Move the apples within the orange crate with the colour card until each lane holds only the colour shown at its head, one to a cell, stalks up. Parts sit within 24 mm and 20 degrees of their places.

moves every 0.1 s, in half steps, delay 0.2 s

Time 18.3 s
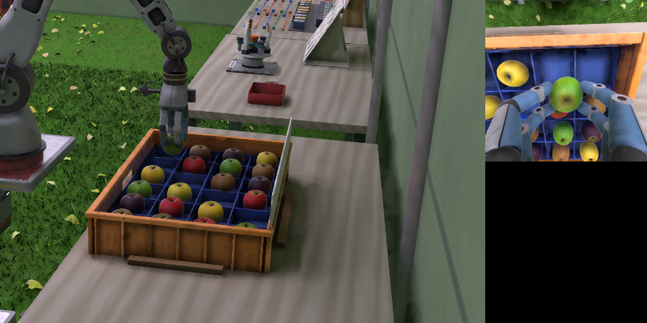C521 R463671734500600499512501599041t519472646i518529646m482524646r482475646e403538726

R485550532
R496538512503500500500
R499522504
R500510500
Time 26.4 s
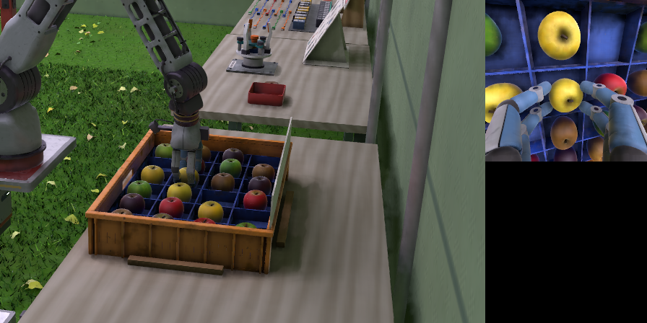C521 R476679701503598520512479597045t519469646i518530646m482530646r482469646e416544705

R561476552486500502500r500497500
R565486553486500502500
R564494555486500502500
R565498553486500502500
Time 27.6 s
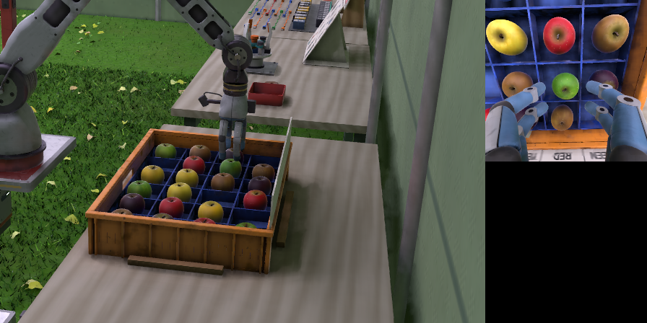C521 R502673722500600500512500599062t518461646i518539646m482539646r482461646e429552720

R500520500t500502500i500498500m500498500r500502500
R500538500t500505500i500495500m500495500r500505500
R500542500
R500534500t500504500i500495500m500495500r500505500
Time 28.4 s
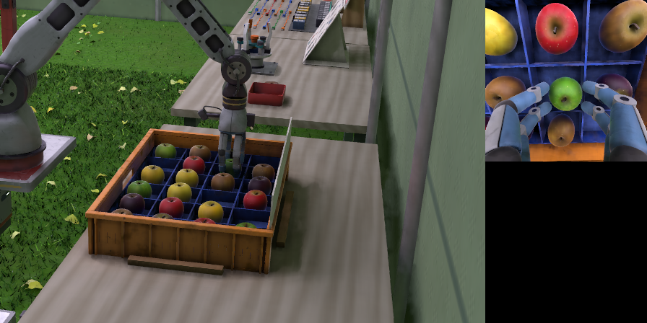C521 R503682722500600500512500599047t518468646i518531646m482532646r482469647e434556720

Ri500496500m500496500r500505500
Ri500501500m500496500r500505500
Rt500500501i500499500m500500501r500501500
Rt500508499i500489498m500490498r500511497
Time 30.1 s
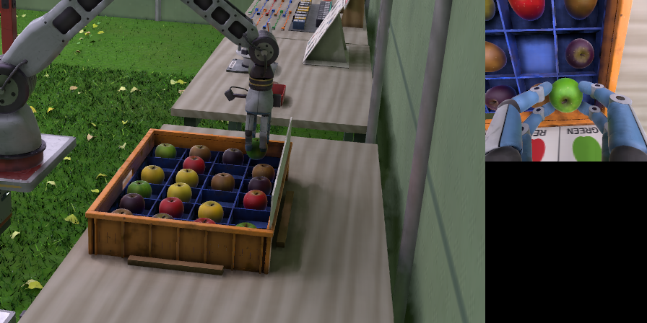C521 R522673734500600503512497599039t518472646i518526646m482526646r482474646e441563725

R509542505
R502524501
R500508500
hold
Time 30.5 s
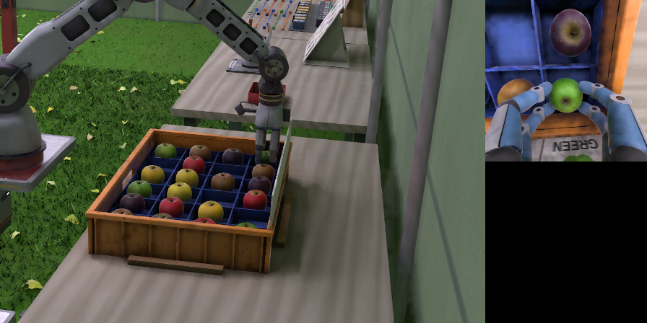C521 R526682736501600505512495599039t518472646i518526646m482526646r482474646e446569726

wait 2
R500502500t500508498i500487497m500488497r500513496
Rt500499500i500499500m500499500r500501500
Ri500501500m500501500r500499500
hold
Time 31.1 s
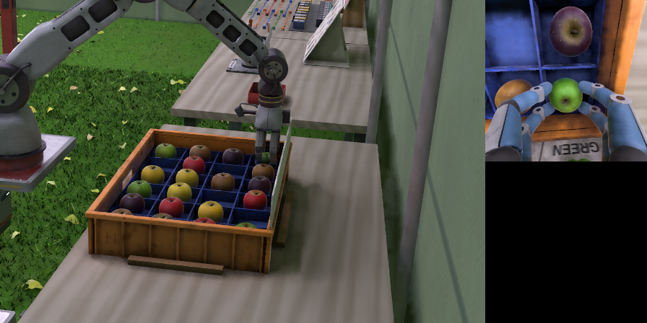C521 R526682736501600505512495599040t519471646i518527646m482526646r482474646e446569726

R498496499t500499500m500500499r500500499
R498486496i500500499m500501500r500499500
R499466489499500502500t500495500i500504500m500505500r500495500
R498448476497500500500t500491500i500510500m500510500r500489500
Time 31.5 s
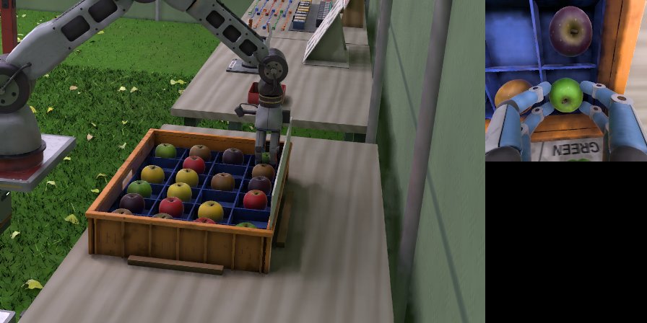C521 R526682736501600505512495599044t519469646i518529646m482528646r482472646e446568726

R495450448494500501500m500510500
R492464425494500501500t500496500r500493500
R490484421494500501500
R492500433
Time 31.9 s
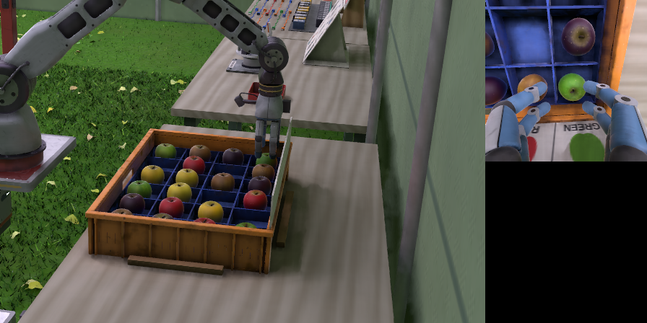C521 R525673730501600503512497599058t519462646i518536646m482536646r482464646e443565723

R495510461497500500500i500501501m500500501
R498514486
R500510500
hold
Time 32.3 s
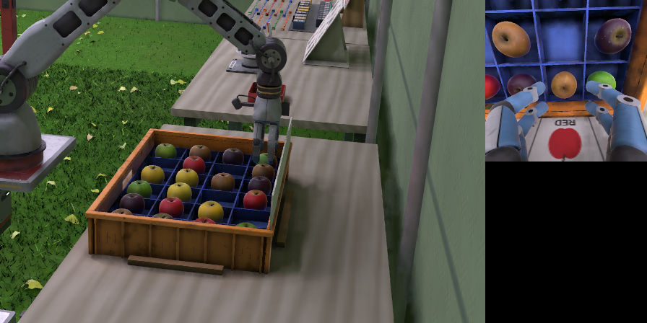C521 R524672717500600501512499599062t519461646i518539646m482539646r482461646e441563717

hold
R500518500t500502501i500498500m500498500r500502501
R500536500t500505501i500495500m500495500r500505501
R500542500t500505500r500505500
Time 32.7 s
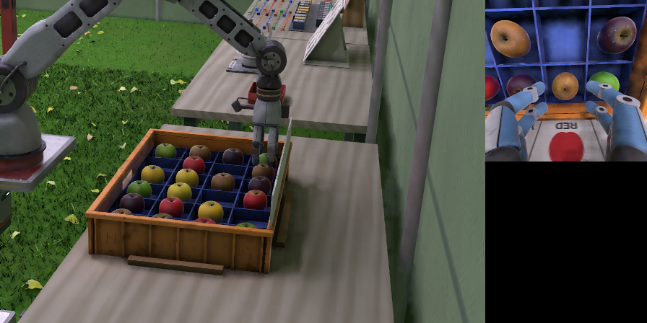C521 R524673716500600500512500599062t519461646i518539647m482539647r482461646e442564718

R500536500t500505500i500495500m500495500r500505500
R500526500t500505500i500495500m500495500r500505500
R500516500t500505500i500495500m500494500r500505500
Rt500505500i500494500m500494500r500505500
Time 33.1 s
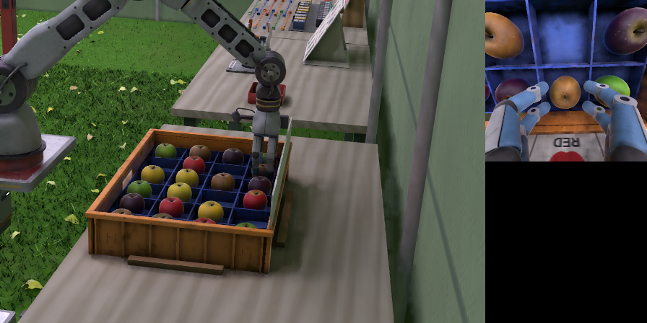C521 R524682716500600500512500599051t519467647i518534647m482534647r482466647e445567718

Rt500505500i500494500m500494500r500505500
Rt500501500i500494500m500499500r500502500
Rt500507498i500490497m500490497r500510497
Rt500514496i500480494m500480494r500520494
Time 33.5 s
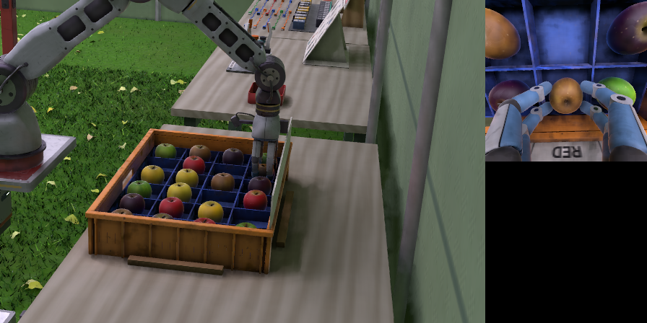C521 R524683716500600500512500599042t519471647i518530647m482529647r482470647e445568718

Rt500520493i500473489m500472489r500528490
Ri500473490m500473490
hold
R500498500i500474491m500475491
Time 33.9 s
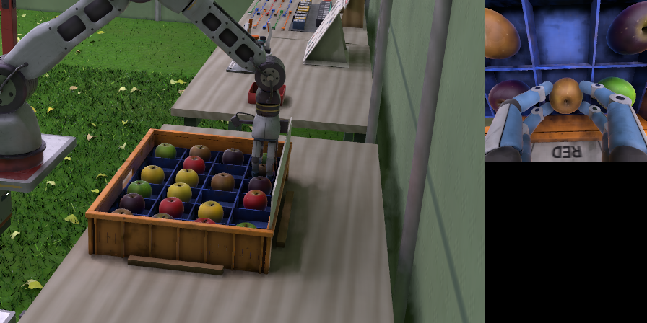C521 R524683716500600500512500599038t519473646i518527646m482526646r482473646e445568718

R500484500
R501466496
R498444480
R494430462
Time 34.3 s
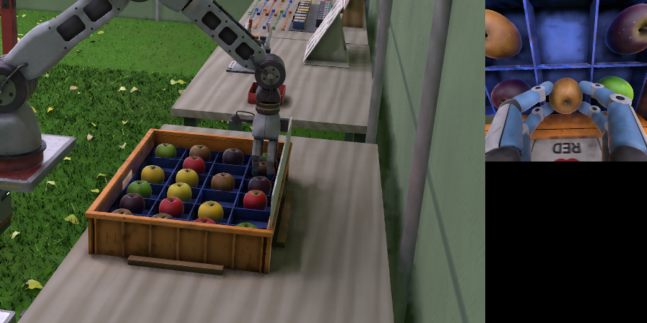C521 R524680716500600500512500599038t519473646i518527646m482526646r482473646e444566717

R492434438
R490450419
R488472405499500502500
R487486399
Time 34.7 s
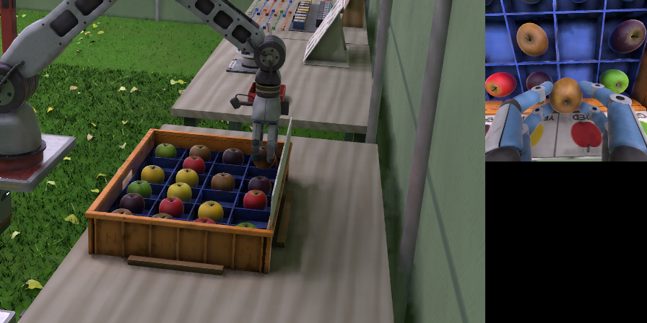C521 R522667704500600500512500599038t519474646i518527646m482526646r482473646e439561712

R487498396
R487498396
R486500398
R486502398
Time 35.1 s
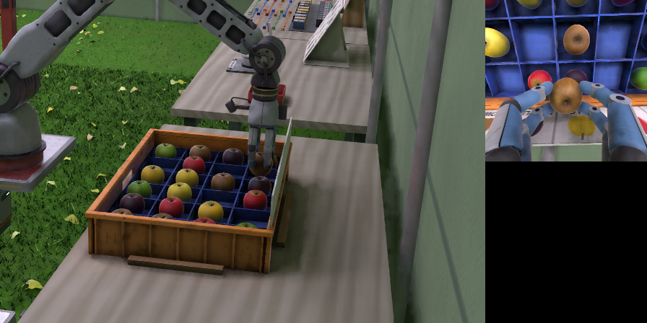C521 R519665682500600500512500599038t519474646i518527646m482526646r482473646e437561702

R487508399
R488522402
R488542412
R491558424
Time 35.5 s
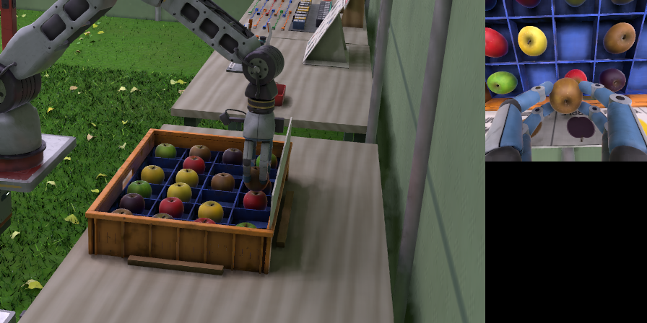C521 R516667661500600500512500599038t519474646i518527646m482526646r482473646e437564691

R494566452
R497560478
R499542494
R500524497
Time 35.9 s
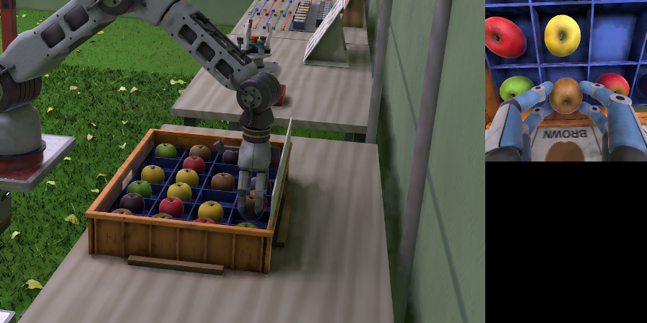C521 R515680650500600500512500599038t519474646i518527646m482526646r482473646e441571684

R500508500
hold
hold
R500502500t499509497i500486496m500487496r500514496
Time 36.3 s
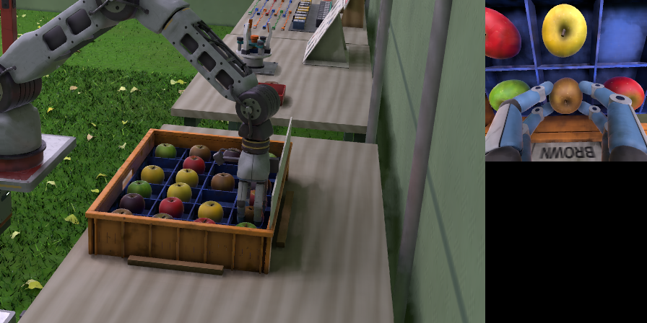C521 R515683650500600500512500599038t519473646i518527646m482526646r482473646e442572683

R500504500t500499500i500499500m500499500r500501500
Ri500501500m500501500r500499500
R500502500
R500498500t500500499i500501500m500501500
R499488502t500499500r500499500
R501466506t500495500i500504500m500505500r500496500
R502446514t500491501i500508500m500509500r500491500
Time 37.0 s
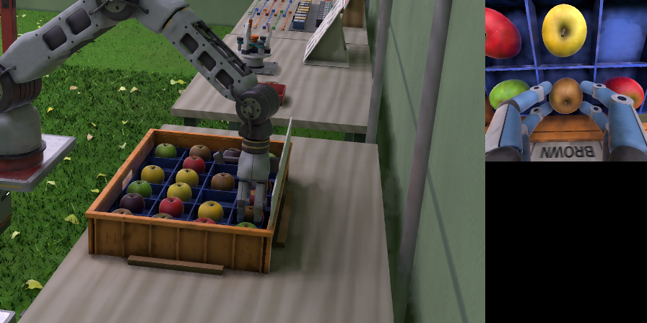C521 R515682650500600500512500599043t519471646i518530647m482529646r482470646e441572683

R504448534t499491500i500509500m500509500r500491500
R507464553i500506500r500494500
R510478566m500503500
R510488569
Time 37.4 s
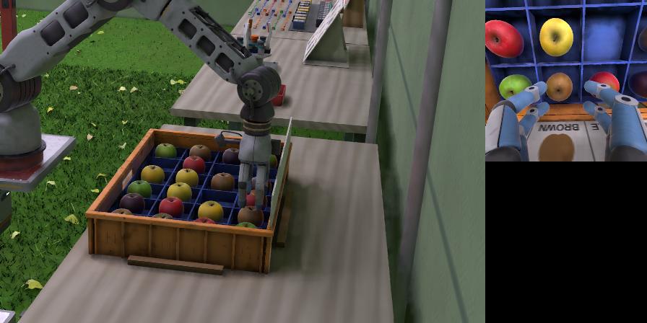C521 R516673656500600500512500599060t519461646i518538647m482537646r482462646e439566688

R510496569
R506504563
R505510539
R502514514
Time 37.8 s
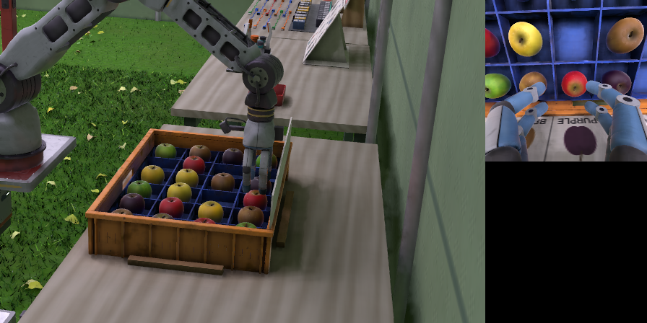C521 R518671670500600500512500599062t518461646i518539647m482538646r482461646e439564695

hold
hold
hold
R500520500t500503500i500497500m500497500r500503500
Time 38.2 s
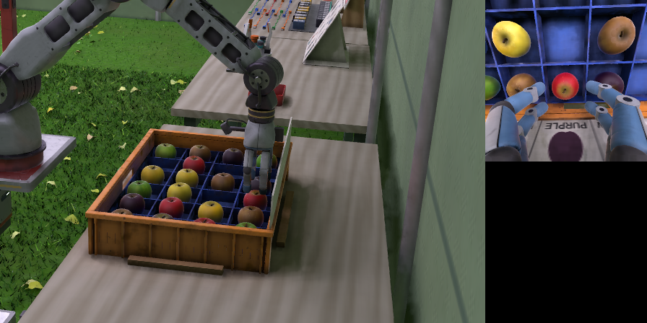C521 R518673672500600500512500599062t518461646i518539647m482538646r482461646e439564696

R500538497t500505500i500495500m500495500r500505500
R500544497
R500534500t500505500i500495500m500495500r500505500
R500526500t500504500i500495500m500495500r500505500
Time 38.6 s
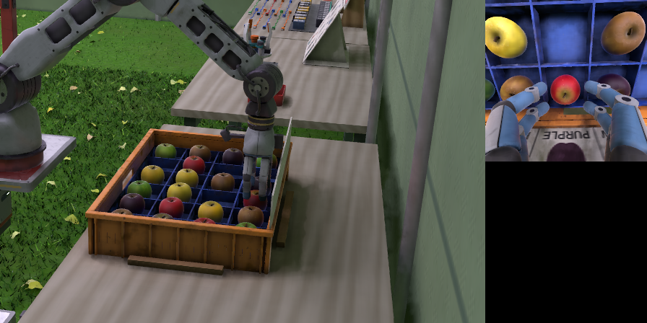C521 R518679672500600500512500599054t518465646i518535647m482535646r482465646e441567695

R500516500t500504500i500495500m500495500r500505500
Rt500504500i500495500m500495500r500505500
Rt500504500i500495500m500495500r500501500
Rt500499500i500500499m500495500r500499500
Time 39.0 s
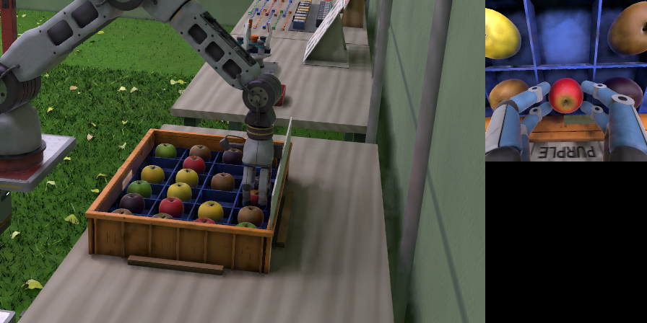C521 R518683672500600500512500599044t518470646i518530647m482529647r482470647e443569695

Rt500503500i500494499m500495499r500506499
Rt500511498i500484496m500485496r500518496
Rt500519495i500475492m500477492r500527492
Rt500519494i500474491m500475491r500528491
Ri500474491
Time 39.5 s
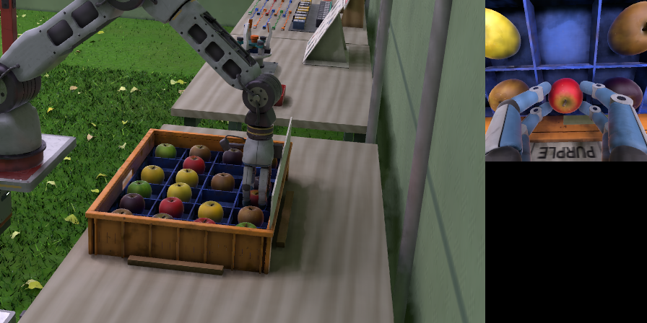C521 R518683672500600500512500599041t518471647i518528646m482527646r482471646e443569695

R500498500m500475491r500526491
R500486500
R502468504
R504444518
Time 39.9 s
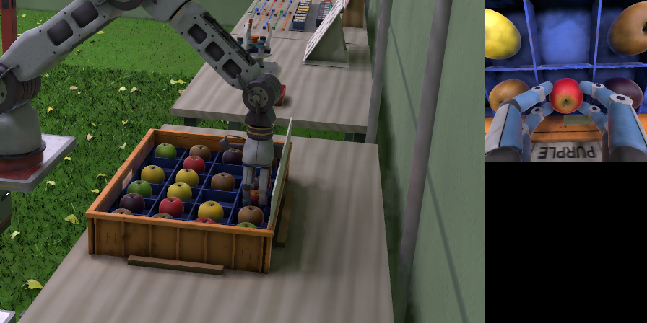C521 R518682672500600500512500599039t519473646i518528646m482526646r482472646e442568695

R505428536
R508432562
R511450580
R513472594
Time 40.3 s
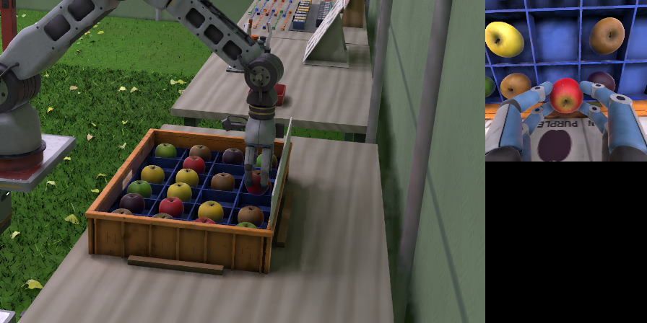C521 R519669679500600500512500599039t519473646i518528646m482526646r482472646e438562700

R512486598
R511504600
R511520597
R511542587
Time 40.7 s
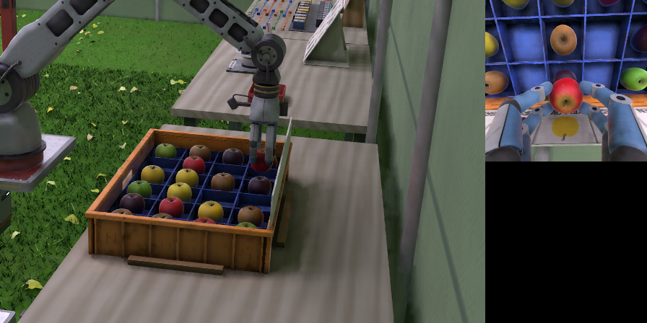C521 R521665700500600499512501599039t519473646i518528646m482526646r482472646e438560710

R511558574
R506564548
R502558524
R501542506
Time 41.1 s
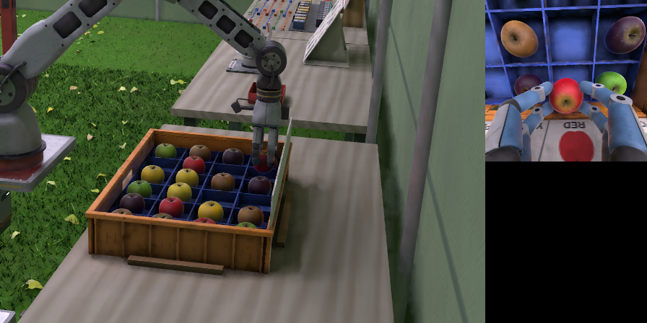C521 R523677715500600499512501599039t519473646i518528646m482526646r482472646e443565717

R500526503
R500510500
hold
hold
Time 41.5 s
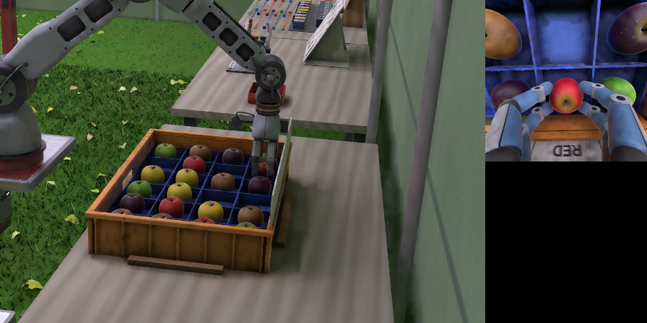C521 R523683716500600500512500599039t519473646i518528646m482526646r482472646e445568718

hold
R500502500t500513496i500480494m500481494r500520494
Rt500504499i500493499m500493499r500507499
Rt500499500i500501500m500501500r500499500
hold
R500496500
R500486500t500499500i500500499m500500499r500499500
R499464494t500497500i500502500m500502500r500498500
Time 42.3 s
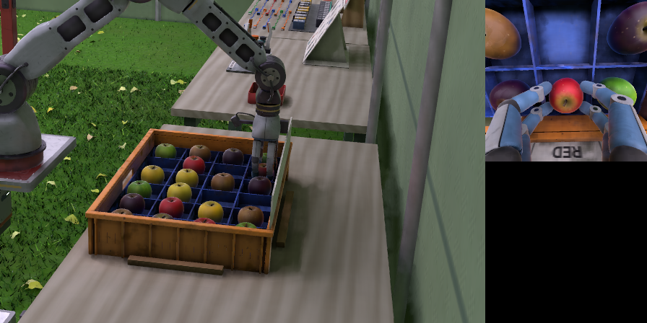C521 R523683716500600500512500599043t519471646i518530646m482528647r482470647e445568718

R498448486t500493500i500507500m500508500r500493500
R496450466t500491500i500509500m500511500r500491500
R493464447i500507500r500493500
R492478435
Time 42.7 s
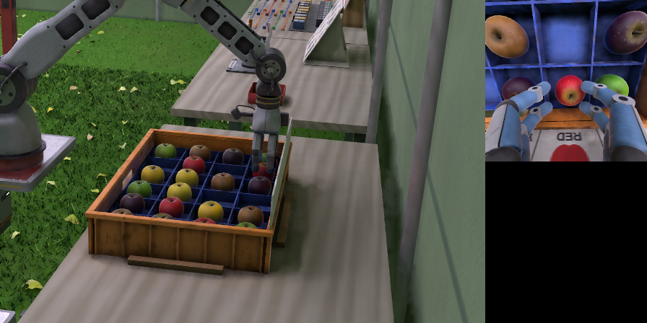C521 R523675714500600500512500599052t519466646i518534646m482533646r482466647e442564716

R492488433
R492500433
R494506437
R495512461
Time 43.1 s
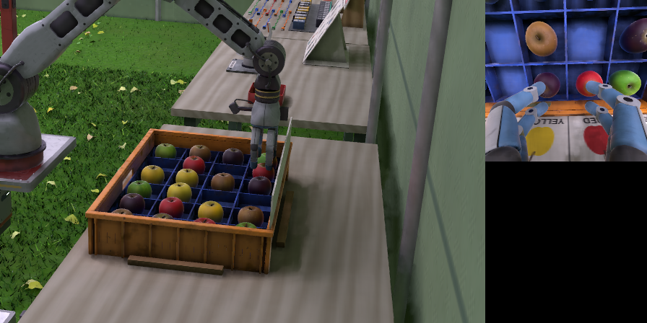C521 R522671701500600500512500599062t519461646i518539646m482539646r482461647e440562709

R498514486
hold
hold
hold
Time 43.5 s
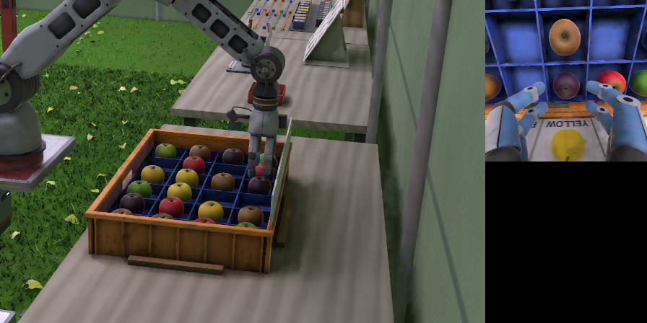C521 R521673694500600500512500599062t519461646i518539646m482539646r482461647e440563707

hold
R500520500t500502500i500498500m500498500r500502500
R500538500t500505500i500495500m500495500r500505500
R502542501
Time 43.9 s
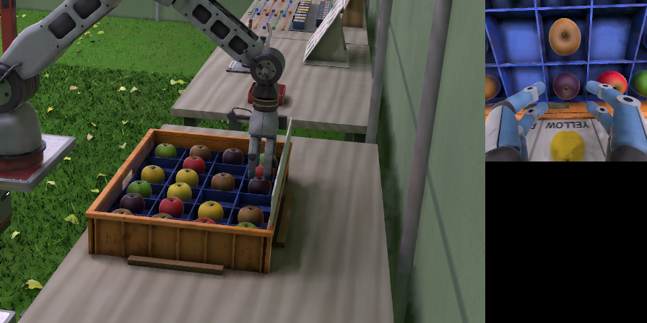C521 R521674694500600500512500599061t519461646i518539646m482539646r482461647e441564707

R500534500t500505500i500495500m500495500r500505500
R500526500t500505500i500495500m500495500r500505500
R500516500t500505500i500495500r500505500
Rt500505500i500495500m500496500r500505500
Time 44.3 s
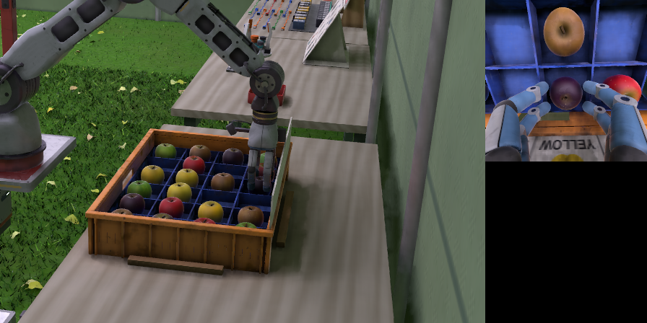C521 R521682694500600500512500599049t519467646i518533646m482533646r482467647e444567706

Rt499500500i500495500m500496500r500505500
Ri500501500m500496500r500505500
Rt500499500i500501500m500496500r500505500
Rt500503499i500496499r500504499
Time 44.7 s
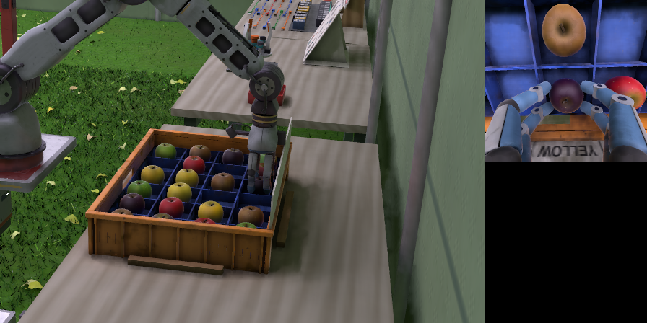C521 R521683694500600500512500599046t518469647i518531647m482529646r482472647e444567706

Rt500511498i500484497m500487497r500514496
Rt500518495i500475492m500477492r500524491
Rt500519495i500473491m500473491r500527490
R500498500m500475491
R500486500
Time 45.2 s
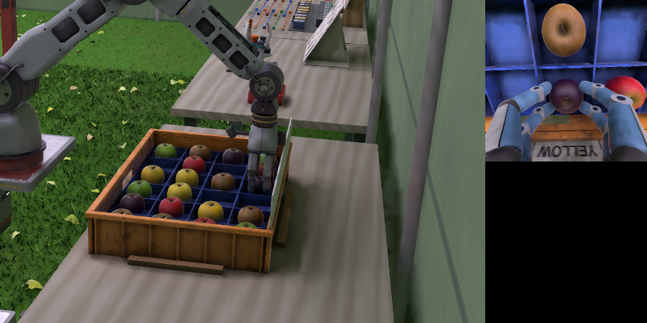C521 R521683694500600500512500599040t519472646i518528646m482527646r482475646e444567706

R500468497
R498448480r500525491
R495440461
R491454440
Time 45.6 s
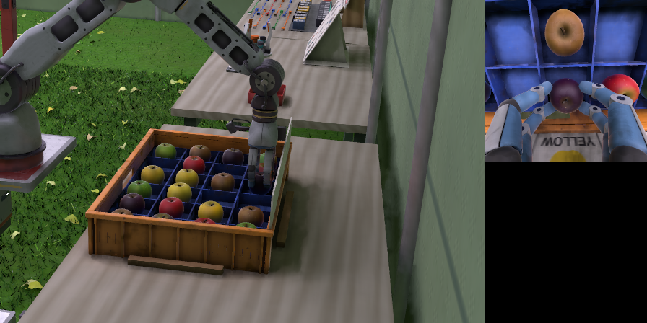C521 R521677692500600500512500599040t519472646i518528646m482527646r482475646e442565706

R491478427
R491508424
R492534433
R494550452
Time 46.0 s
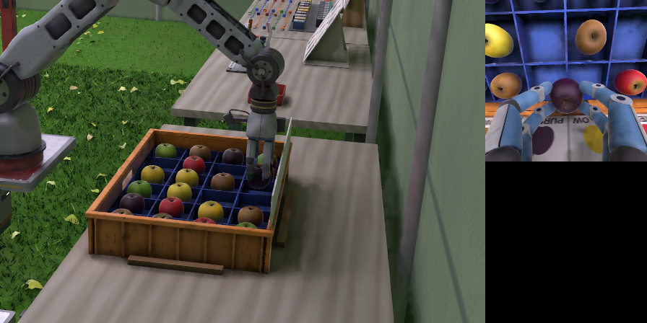C521 R519672678500600500512500599040t519472646i518528646m482527646r482475646e439563699

R497552475
R499540492
R500524497
R500510500
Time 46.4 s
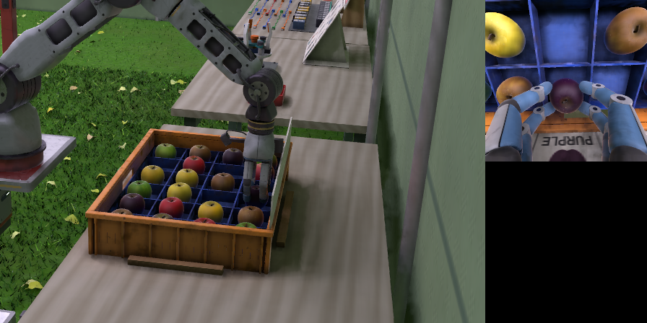C521 R518682672500600500512500599040t519472646i518528646m482527646r482475646e442568695

hold
hold
R500502500t500509498i500487497m500487497r500513497
R500504500t500501500i500499500m500499500r500501500
Rt500499500i500501500m500501500r500499500
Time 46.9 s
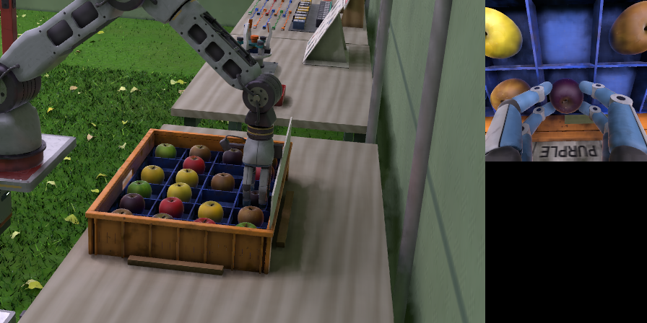C521 R518683671500600500512500599040t519472646i518528646m482527646r482475646e443569695

hold
R500498500t500499500i500500499m500500499
R498488499i500501500m500501500r500499500
R495466496t500495500i500504500m500505500r500495500
R487448490t500491500i500508501m500509501r500489500
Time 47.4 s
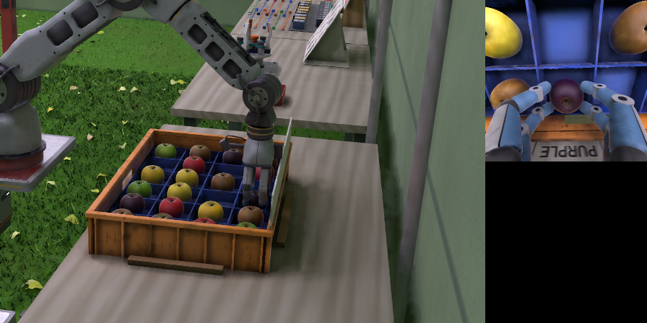C521 R518682671500600500512500599045t519469646i518530646m482529646r482473646e442568695

R461448469m500509501r500489500
R431460446t500496500
R415476434
R414492435i500501500r500499500
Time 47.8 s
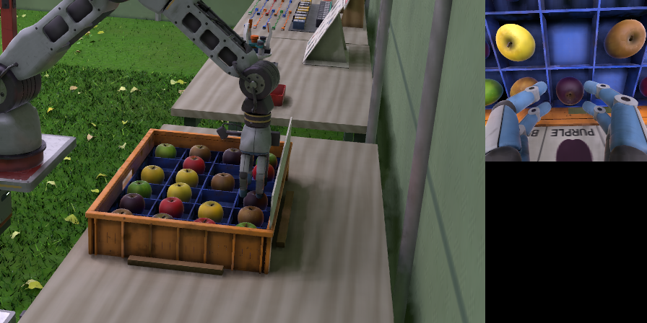C521 R514674669500600500512500599059t519462646i518537647m482536647r482464647e437563694

R425502444
R443506456
R468512475
R489514491
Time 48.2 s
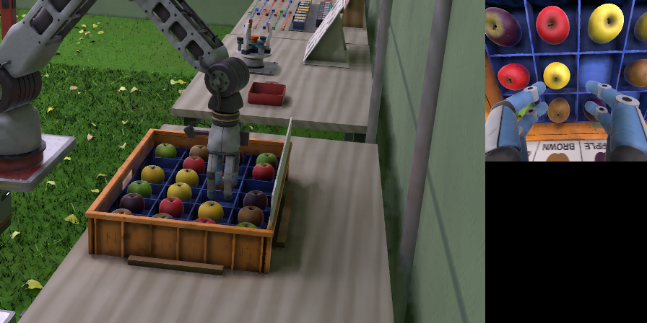C521 R495671654500600500512500599061t519461646i518538647m482539647r482461646e425555688

hold
hold
hold
R502520501t499503500i500496500m500496500r500503500
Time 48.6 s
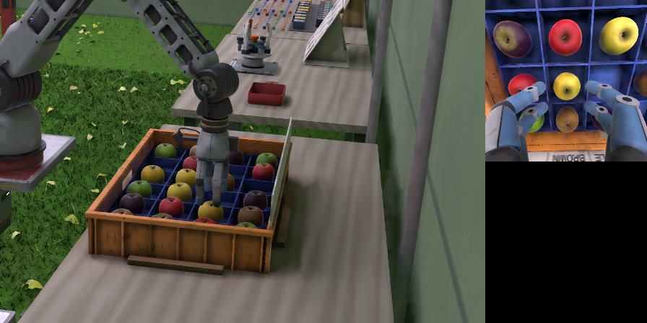C521 R492673652500600500512500599061t519461646i518538647m482539647r482461646e425555687

R502538501t499505500i500495500m500495500r500505500
R499544502i500495500m500495500r500505500
R499534502t500505500i500495500m500495500r500505500
R500524500t500505500i500495500m500495500r500505500
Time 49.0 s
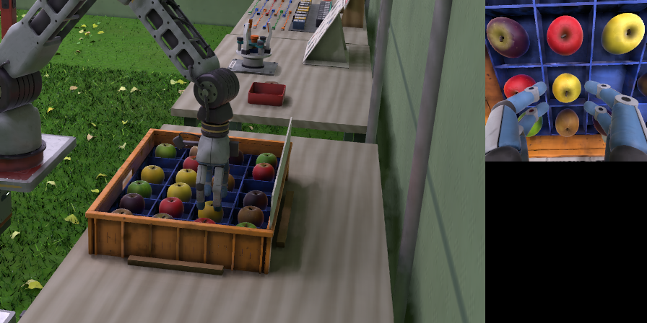C521 R493679652500600500512500599054t518465646i518535647m482535647r482464646e428557686

R500516500t500505500i500495500m500495500r500505500
R500506500t500505500i500494500m500494500r500505500
Rt500505500i500500499m500494500r500505500
Rt500499500m500494500r500499500
